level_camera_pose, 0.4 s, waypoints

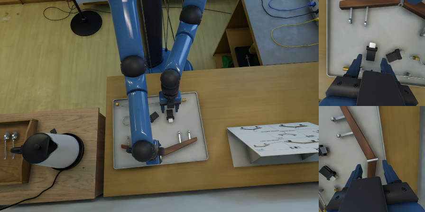R -21 828 46, 20 98 2, 8 0 -100, 61. L 36 826 257, 2 97 -25, -100 0 -7, 57. Base. Camera 897, -2 95 32, 100 2 0
R495707262520598502508500400061 L509706314502597475400500493057 B500500500

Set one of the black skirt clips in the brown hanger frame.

R497718261520598502509500400061 L510717314503597475401500490057
